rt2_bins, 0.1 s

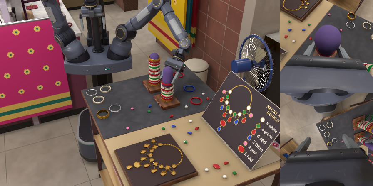R 309 10 402, 0 0 -100, 0 100 0, 110. L 535 404 158, 49 -53 -69, -73 -69 0, 69. Base. Camera 1977 130 1093, -82 7 -57, 10 100 -2

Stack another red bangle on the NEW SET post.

0 128 128 128 128 128 128 0 128 128 125 129 128 128 53 128 128 128
